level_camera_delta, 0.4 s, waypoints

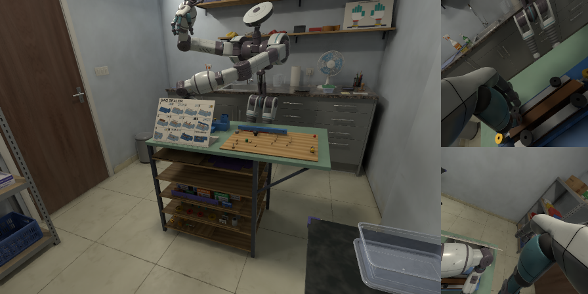R -244 -99 1715, 0 100 0, -63 0 -78, 119, tips 21 -14 152, 30 130 154, 6 130 155. L -219 480 1697, -1 100 0, -42 0 -91, 15, tips 22 -41 153, 34 -75 155, 9 -76 155. Base. Camera 1395, -2 41 91, 100 4 0

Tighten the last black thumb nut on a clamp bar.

R500500500500500500500t500500500 L498499501499578498485t498488496i499507498m500507497 B500500500
